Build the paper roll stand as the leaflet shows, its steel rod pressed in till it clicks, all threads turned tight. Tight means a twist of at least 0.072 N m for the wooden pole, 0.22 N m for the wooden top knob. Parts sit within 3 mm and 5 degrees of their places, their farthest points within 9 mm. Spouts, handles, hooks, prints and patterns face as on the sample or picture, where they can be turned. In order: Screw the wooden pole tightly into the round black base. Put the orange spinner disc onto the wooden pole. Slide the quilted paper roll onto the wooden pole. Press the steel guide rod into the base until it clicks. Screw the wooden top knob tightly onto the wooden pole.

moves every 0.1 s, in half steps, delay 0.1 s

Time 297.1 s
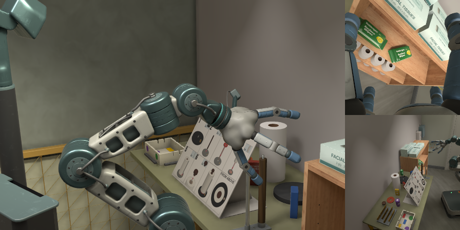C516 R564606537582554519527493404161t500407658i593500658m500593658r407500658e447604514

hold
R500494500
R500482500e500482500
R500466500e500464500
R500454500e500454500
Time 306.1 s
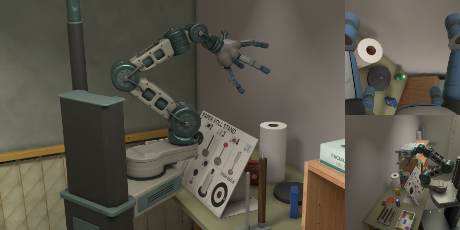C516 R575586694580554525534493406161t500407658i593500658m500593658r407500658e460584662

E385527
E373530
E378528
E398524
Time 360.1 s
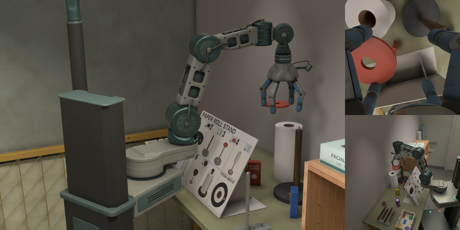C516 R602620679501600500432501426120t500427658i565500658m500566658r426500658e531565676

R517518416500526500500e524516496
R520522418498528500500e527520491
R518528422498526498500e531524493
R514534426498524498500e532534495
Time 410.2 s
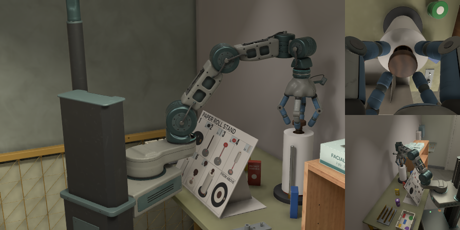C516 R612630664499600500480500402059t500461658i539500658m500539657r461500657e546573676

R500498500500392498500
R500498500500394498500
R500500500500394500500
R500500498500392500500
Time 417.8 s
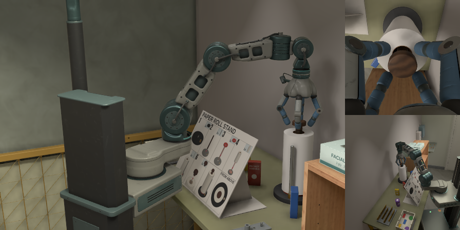C516 R612630664500600500599500487058t500461657i538500658m500538657r461500657e541571673

R498502500500390500500
R500500498500390500500e497492490
R500500500498390500500
R502500500498390500500
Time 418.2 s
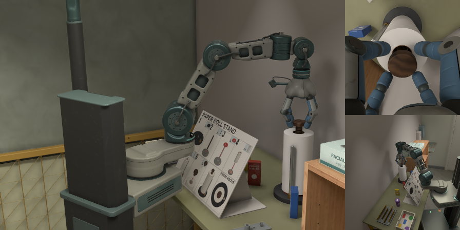C516 R612630664500600500577500564058t500461657i538500658m500538657r461500657e540569672

R500500500500390500500
R498500500500390500500
R500500500500390500500t500504500i495500500m500496500r504500500
R500500502500390500500
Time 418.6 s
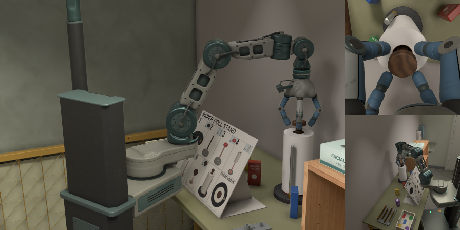C516 R612630664500600500506500600058t500461657i538500657m500538657r461500657e540568670

R500500500500404500500i495500500m500496500
R500498498500444500500t500504500i495500500m500496500r504500500
Ri495500500m500496500
Rt500504500i495500500m500496500r504500500
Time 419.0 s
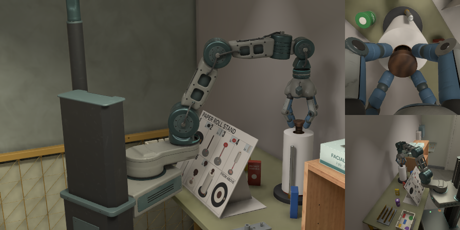C516 R612630664500600500452500588047t500467657i532500658m500533657r466500657e540567668

Rt500504501i499500500m500496501r504500501
R500502500500514498500t500499500i500500499m500501500r500500501
R500504502500556500500t500507497i485500494m500487495r511500496
R498508502500594500500t500518491i468500484m500470484r528500485
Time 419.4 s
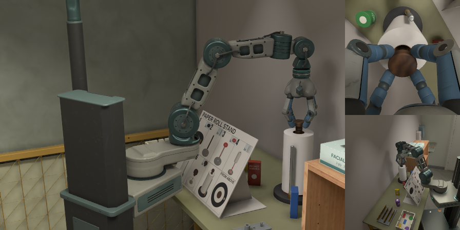C516 R612630664501600500460500592045t500468657i532500658m500532658r468500658e540567669

R500508500500610500500t500528485i456500473m500458473r541500474
R500508500500612500500i456500472m500458473r541500474
R500506500500614500500
R500506500500614500500
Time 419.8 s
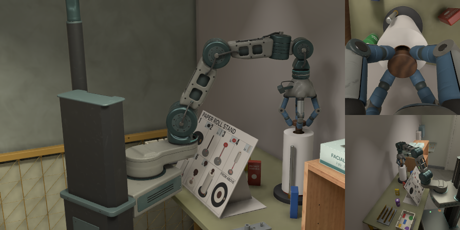C516 R612630664500600500538500592040t500471656i529500657m500529656r470500657e540568671

R500506500500614500500
R500506500500612500500
R500506500502612500500
R500506502502614500500
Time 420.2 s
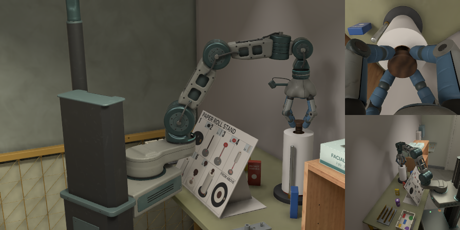C516 R612630664500600500594500534040t500471656i529500657m500529656r470500657e540570673

R498506502500614502500
R500506502500612502500
R500506500500612500500
R498506502500614500500
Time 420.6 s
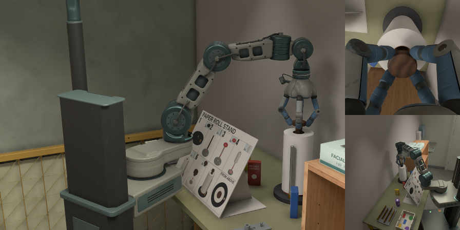C516 R612630664500600500588500452040t500471656i529500657m500529656r470500657e541573676

R500506502502614500500
R500508502500612500500
R498508502500612502500
R500506502500612502500
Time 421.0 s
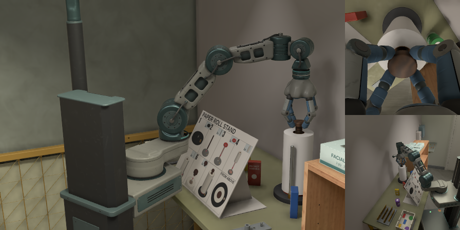C516 R612631664501600500523500403040t500471656i529500657m500529656r470500656e543575678

R500506502500614502500
R500506502500612500500
R500506502502612500500
R500506502502612500500
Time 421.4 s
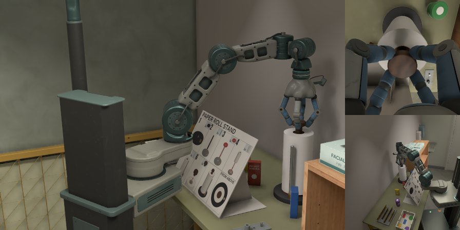C516 R612631664501600500443500418040t500471656i529500657m500529656r470500656e547575678

R500506502500614502500
R500504502500614502500
R504504504500608500500
R514506517502582500500t500518492i470500485m500471485r529500485
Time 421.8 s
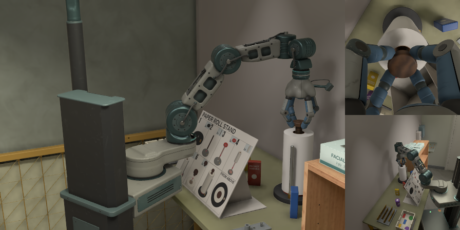C516 R612631664500600500401500487040t500471656i529500657m500529656r470500656e550574676

R515504512502586500500t500504498i493500497m500493497r507500497
R500506498502612500500t500498500i501500500m500501500r498500500
R493506495502586500500t500496500i503500500m500503500r496500500
R496504500500534500500t500493500i508500500m500507500r493500500
